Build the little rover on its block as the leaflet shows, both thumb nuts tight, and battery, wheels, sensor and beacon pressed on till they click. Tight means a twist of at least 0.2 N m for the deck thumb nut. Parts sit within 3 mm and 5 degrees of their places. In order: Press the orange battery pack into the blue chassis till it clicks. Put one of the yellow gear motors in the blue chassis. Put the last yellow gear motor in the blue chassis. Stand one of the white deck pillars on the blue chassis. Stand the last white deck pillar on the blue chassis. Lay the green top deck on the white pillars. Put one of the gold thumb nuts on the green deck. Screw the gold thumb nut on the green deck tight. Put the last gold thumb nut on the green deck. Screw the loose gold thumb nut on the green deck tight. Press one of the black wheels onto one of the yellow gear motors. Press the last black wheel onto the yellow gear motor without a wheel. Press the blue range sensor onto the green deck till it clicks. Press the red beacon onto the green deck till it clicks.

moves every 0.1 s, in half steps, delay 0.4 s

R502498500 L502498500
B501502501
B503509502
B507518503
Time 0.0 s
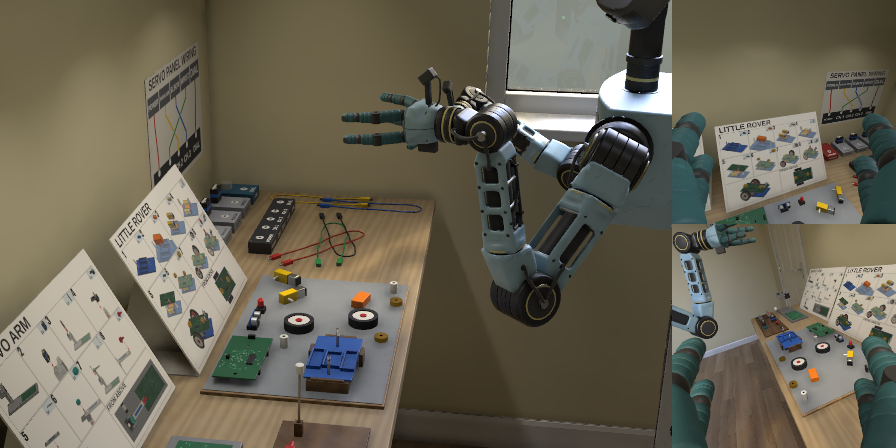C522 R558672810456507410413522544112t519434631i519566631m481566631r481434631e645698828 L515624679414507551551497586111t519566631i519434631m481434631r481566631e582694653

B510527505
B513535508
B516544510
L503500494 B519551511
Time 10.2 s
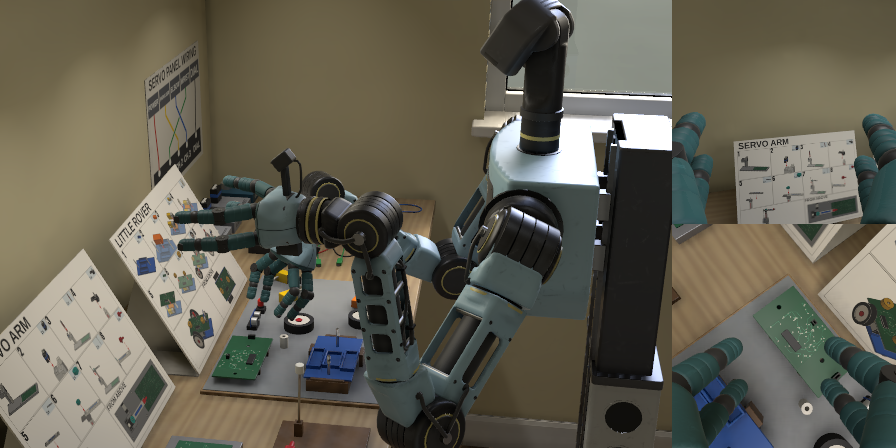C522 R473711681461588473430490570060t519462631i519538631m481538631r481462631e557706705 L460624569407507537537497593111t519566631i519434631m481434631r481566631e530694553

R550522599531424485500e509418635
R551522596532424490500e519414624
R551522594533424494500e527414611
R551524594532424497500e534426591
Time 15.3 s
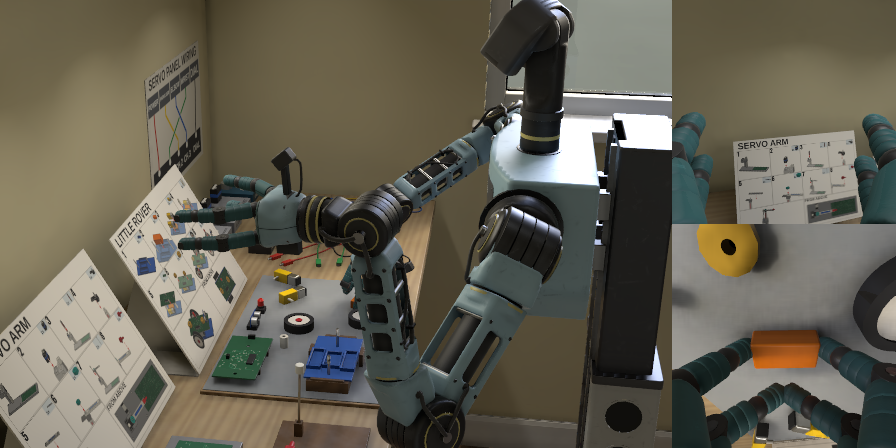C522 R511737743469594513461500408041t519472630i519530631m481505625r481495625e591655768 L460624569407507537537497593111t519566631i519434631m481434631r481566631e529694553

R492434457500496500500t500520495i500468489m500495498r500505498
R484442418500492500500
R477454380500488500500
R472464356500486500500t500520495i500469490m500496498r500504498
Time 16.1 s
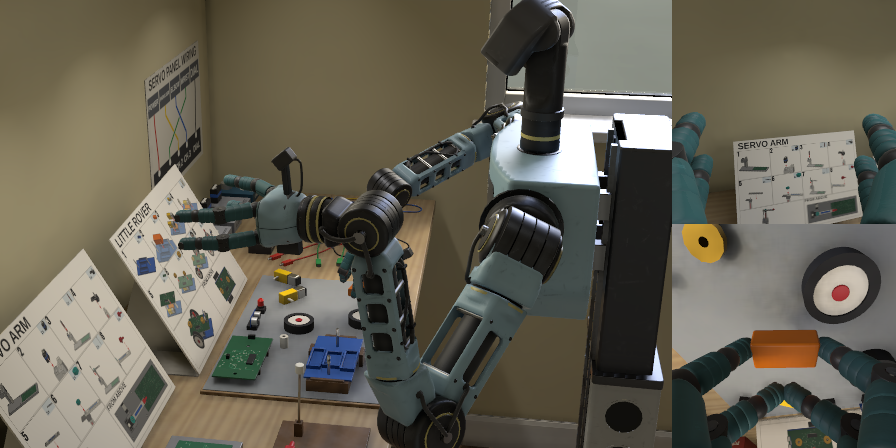C522 R509726733469594512464500407041t519472631i519530631m481506625r481494625e589658767 L460624569407507537537497593111t519566631i519434631m481434631r481566631e529694553

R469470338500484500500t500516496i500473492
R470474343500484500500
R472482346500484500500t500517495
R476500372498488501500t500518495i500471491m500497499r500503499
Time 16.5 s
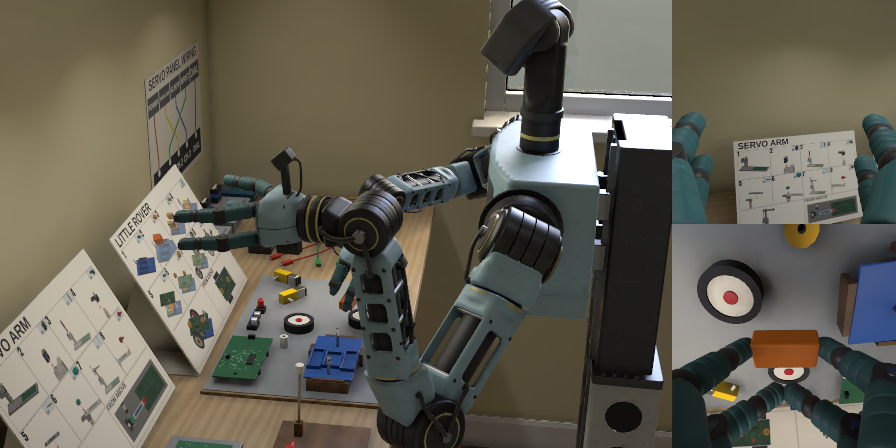C522 R504721708468594509472500404042t519472631i519530631m481506626r481493626e574679758 L460624569407507537537497593111t519566631i519434631m481434631r481566631e529694553

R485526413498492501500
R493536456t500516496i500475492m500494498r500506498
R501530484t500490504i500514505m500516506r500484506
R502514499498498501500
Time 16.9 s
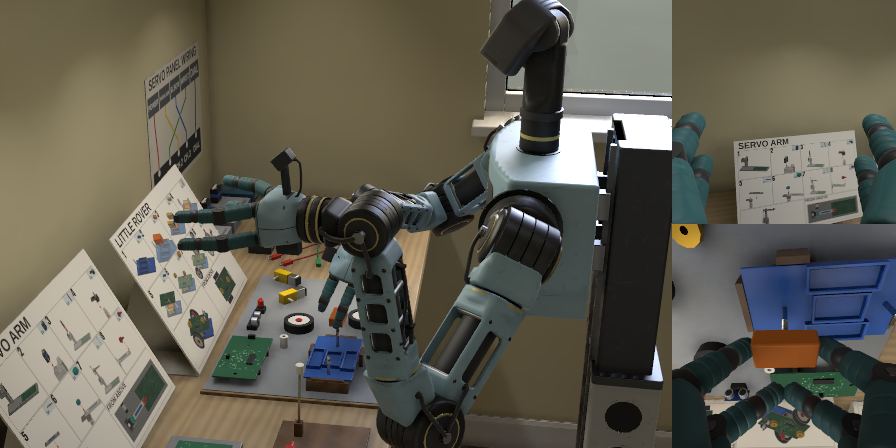C522 R499717682467594507481501402042t519472631i519530631m481507625r481493625e555690740 L460624569407507537537497593111t519566631i519434631m481434631r481566631e529694553

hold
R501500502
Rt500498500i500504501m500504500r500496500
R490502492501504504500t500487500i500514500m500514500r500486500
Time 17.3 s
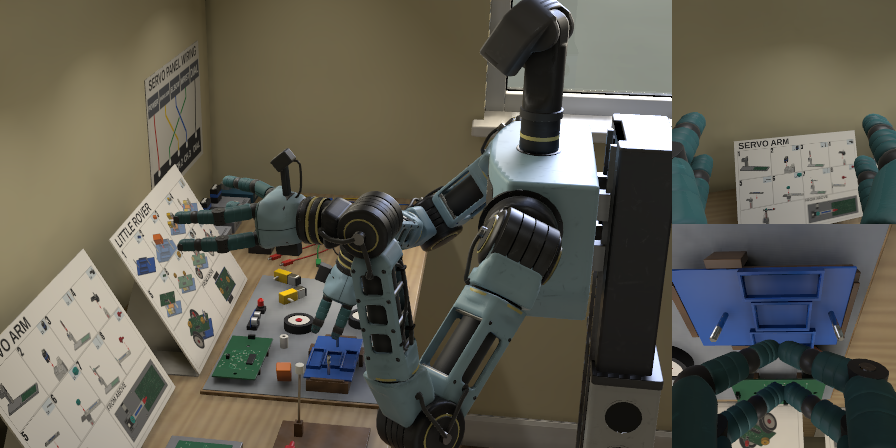C522 R496721671467594506484501401000t519489627i519505625m481508626r481492626e550693732 L460624569407507537537497593111t519566631i519434631m481434631r481566631e529694553

R473506482503512508500t500485500i500516500m500516500r500484500
R444514466505522514500
R419520451507530520500
R405524442507534524500i500503500
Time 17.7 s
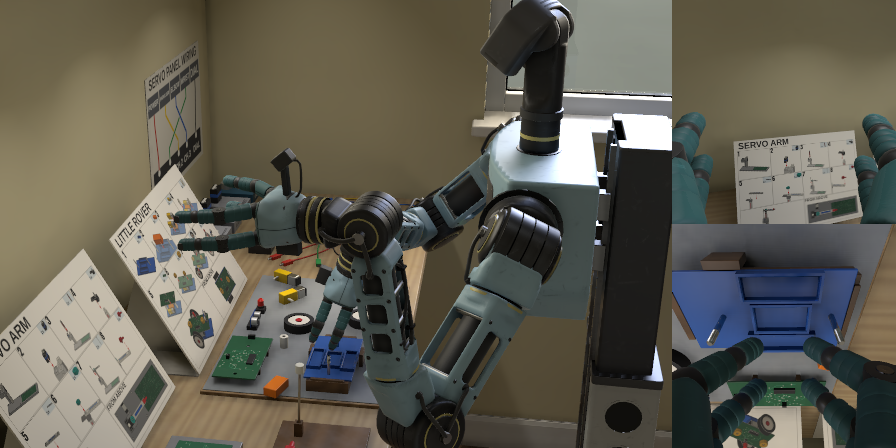C522 R496722671466594505484500401030t519477631i519523631m481523631r481477631e550693732 L460624569407507537537497593111t519566631i519434631m481434631r481566631e529694553

R404524440510536528500
R420520449509530523500
R440514459507524520500
R464508476
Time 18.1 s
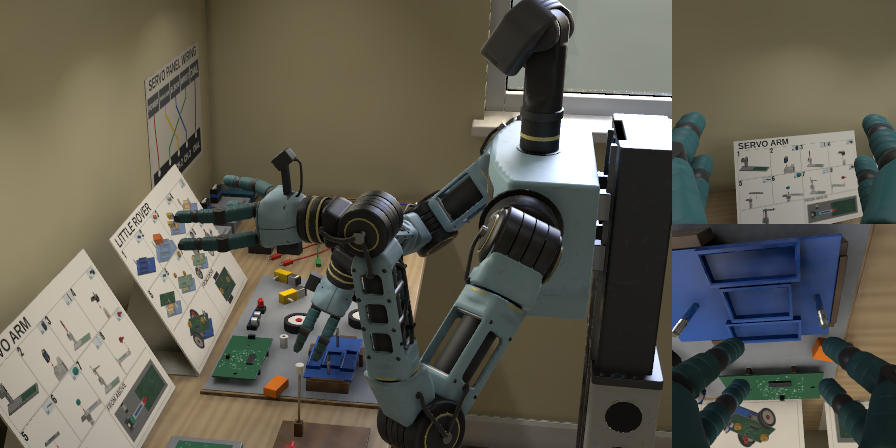C522 R487725665461591513472501404058t519463631i519537631m481537631r481463631e544693721 L460624569407507537537497593111t519566631i519434631m481434631r481566631e529694553

R482502488
R495500496501502504500
hold
hold
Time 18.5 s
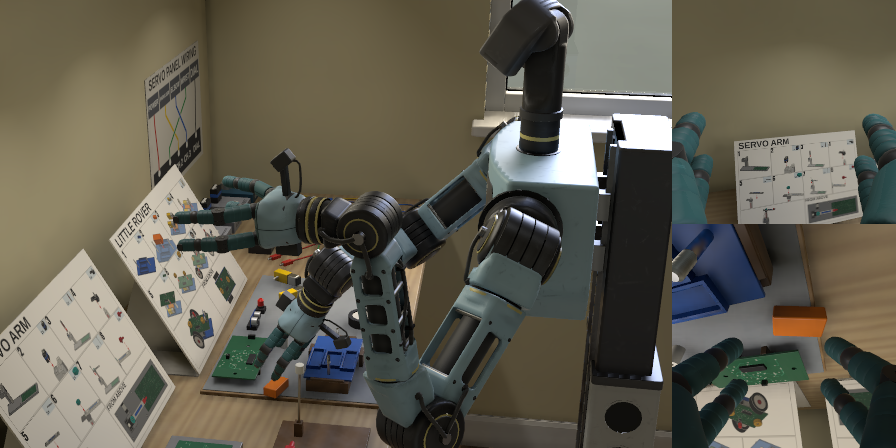C522 R474728657454586524456502410059t519462631i519538631m481538631r481462631e538692708 L460624569407507537537497593111t519566631i519434631m481434631r481566631e529694553

hold
hold
hold
R502500503
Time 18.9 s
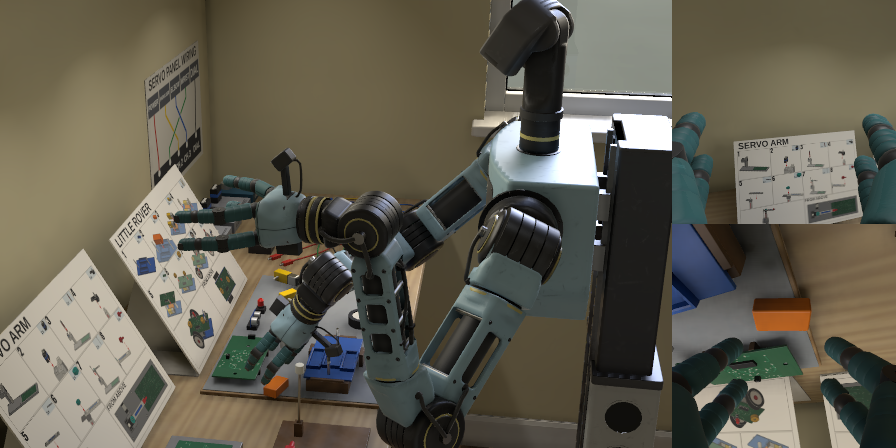C522 R472728656453584526455502411059t519462631i519538631m481538631r481462631e538692707 L460624569407507537537497593111t519566631i519434631m481434631r481566631e529694553

R503500505
hold
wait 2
R501516502
R501532502498500501500
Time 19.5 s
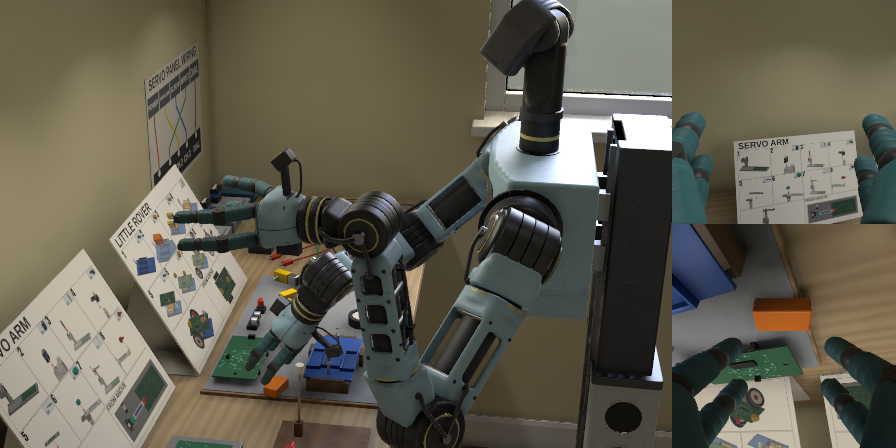C522 R472728656452584525455502411059t519462631i519538631m481538631r481462631e538692707 L460624569407507537537497593111t519566631i519434631m481434631r481566631e529694553

R503544500
R503544500
R503532500
hold
hold
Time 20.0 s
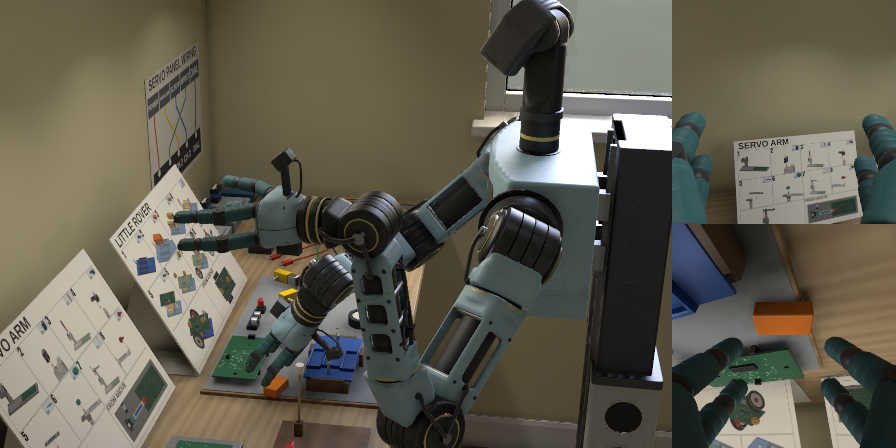C522 R472731657452584525455501411059t519462631i519538631m481538631r481462631e539693707 L460624569407507537537497593111t519566631i519434631m481434631r481566631e529694553

Rt500506500i500494500m500494500r500506500
Rt500512500i500488500m500488500r500512500
Rt500512500i500488500m500488500r500512500
Rt500504500i500496500m500496500r500504500
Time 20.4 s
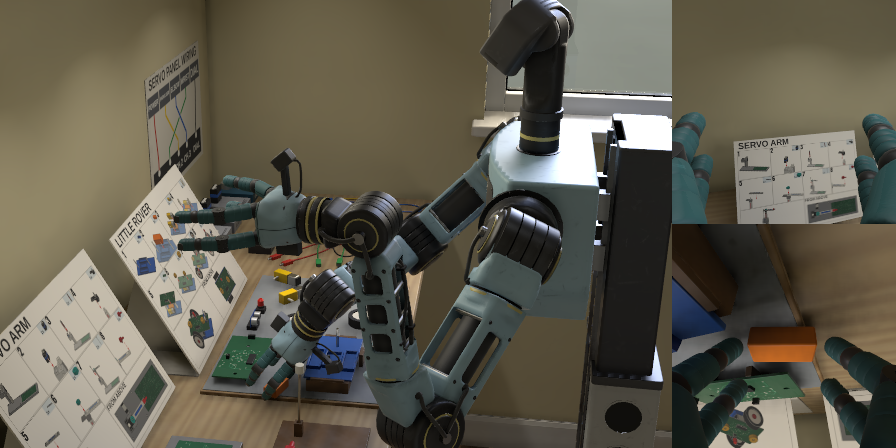C522 R472736656452584525455501411059t519462631i519538631m481538631r481462631e540694707 L460624569407507537537497593111t519566631i519434631m481434631r481566631e529694553

Rt500509497i500484496m500486496r500514496
Rt500523492i500464486m500468486r500532486
Rt500534484i500450471m500454472r500546472
Ri500450471m500464477r500536477
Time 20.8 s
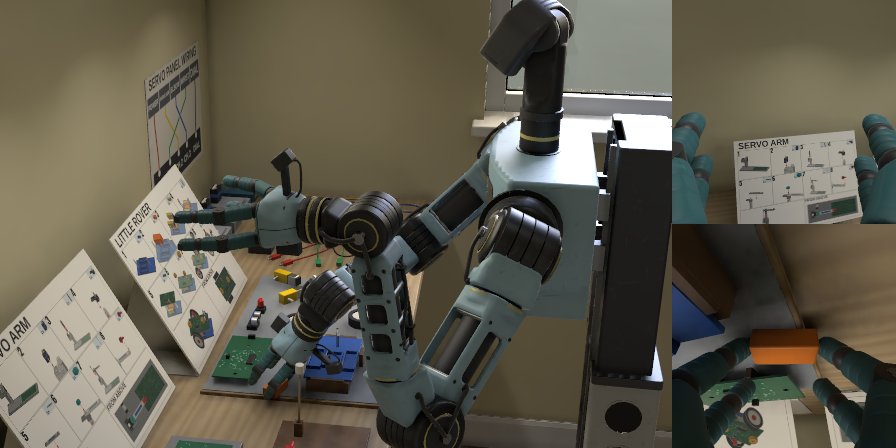C522 R472736656452584525455501411044t519471631i519531631m481528631r481472631e540694707 L460624569407507537537497593111t519566631i519434631m481434631r481566631e529694553

Rt500535485i500449471m500477486r500522486
Rt500532488i500451474m500481489r500519489
Rt500530488i500453476m500483490r500518490
Rt500528490i500455479m500485491r500516491
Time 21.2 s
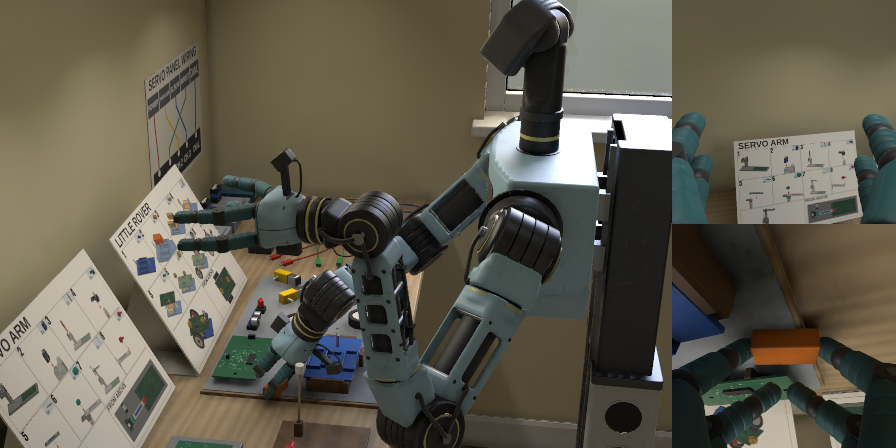C522 R472736656452584525455501411041t519473630i519530631m481505623r481495623e540694707 L460624569407507537537497593111t519566631i519434631m481434631r481566631e529694553

Rt500526491i500458481m500487493r500513493
Rt500525492i500460483m500489494r500511494
Rt500524493i500461484m500490495r500510495
R504486502t500523493i500463485m500491495r500509495
R504466502i500464486m500492496r500508496
R518446512498494501500t500522494i500464487
R544434528498484501500i500465487m500493497r500507497
R573430544500474500500t500521494i500466488
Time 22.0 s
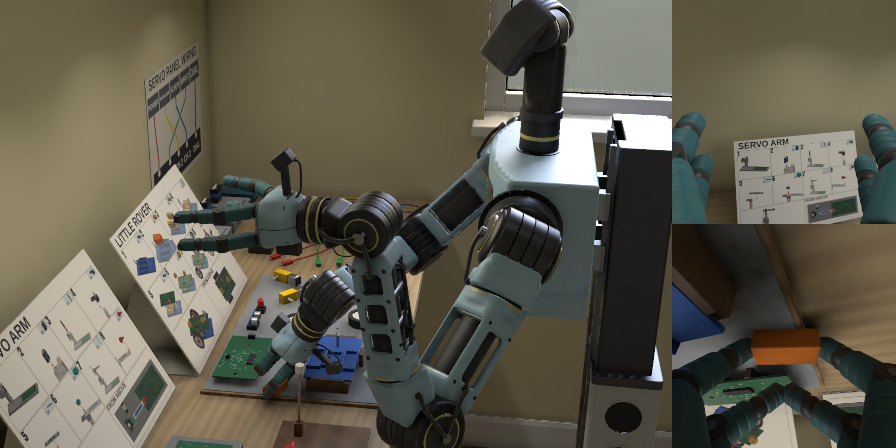C522 R472736656452584525455501411041t519473630i519530631m481505625r481494625e540694707 L460624569407507537537497593111t519566631i519434631m481434631r481566631e529694553

R596428557500468500500m500494497r500506497
R605434563500466500500t500520495i500467489m500495498r500505498
R607446562500464500500t500519495i500468490m500496498r500504498
R590474552502470499500i500469490
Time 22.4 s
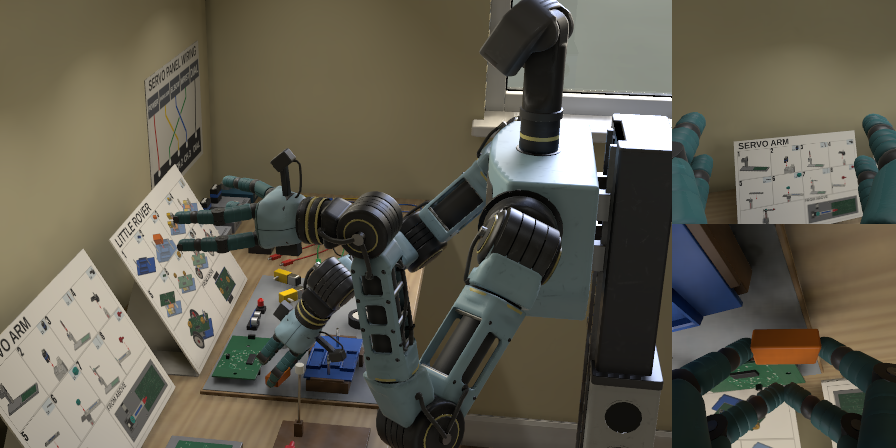C522 R476728658450584522459500409041t519473631i519530631m481506625r481494625e541694714 L460624569407507537537497593111t519566631i519434631m481434631r481566631e529694553

R561506535502480499500t500518495i500470490m500497498r500503498
R533524519i500471491m500498499r500502499
Rt500517495
hold
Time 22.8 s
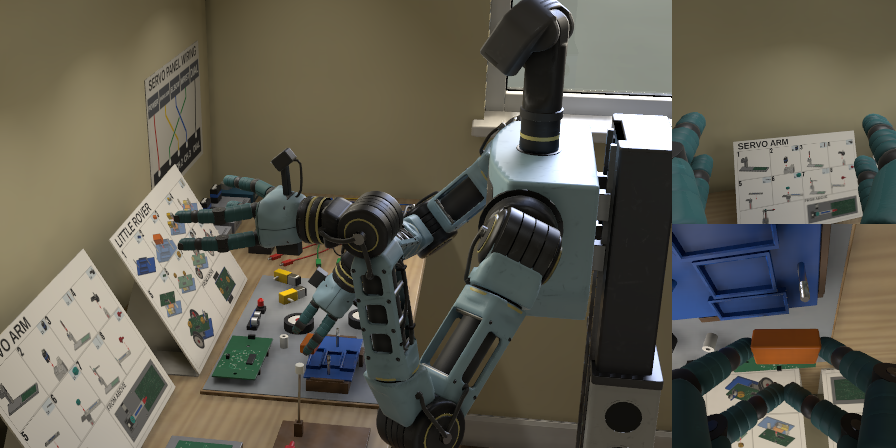C522 R490719667447584513475499403041t519473631i519530631m481506625r481494625e547693728 L460624569407507537537497593111t519566631i519434631m481434631r481566631e529694553

hold
R503500500
R503500500
R503504500
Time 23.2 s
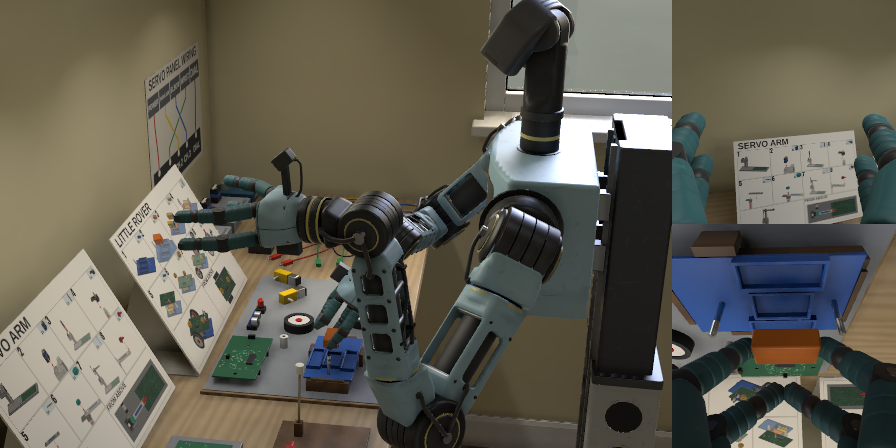C522 R497720671446584508484500401042t519473631i519531631m481506625r481493625e554693736 L460624569407507537537497593111t519566631i519434631m481434631r481566631e529694553

R504520502500498500500
R505536504
R505542504
R505538504
R504530502
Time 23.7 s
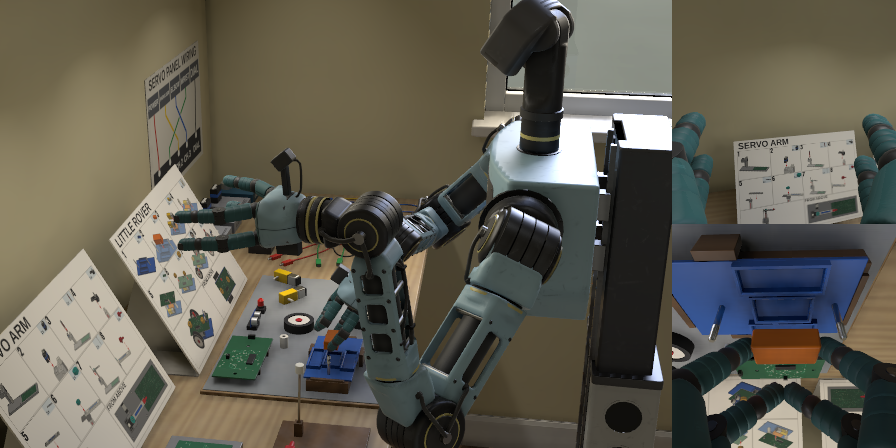C522 R497721671446584509484500401042t519473631i519531631m481506625r481493625e554693735 L460624569407507537537497593111t519566631i519434631m481434631r481566631e529694553

R504526502
R501524502
R501526502
R503522500t500518495i500470490m500497498r500503498
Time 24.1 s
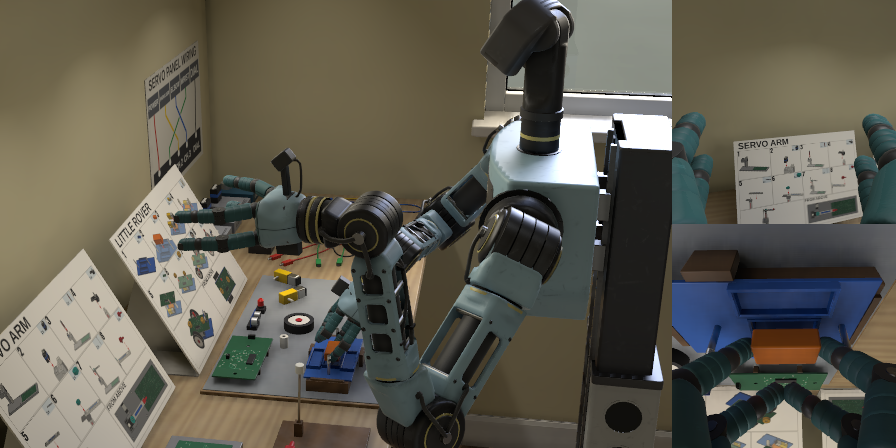C522 R498728671446584508485500401042t519473631i519531631m481506625r481493625e556694736 L460624569407507537537497593111t519566631i519434631m481434631r481566631e529694553

R503518500t500519495m500496498r500504498
R503510500t501521494i500468489m500494497r500506497
R501502502t501522494i500467489r500507497
R503500500m500493497
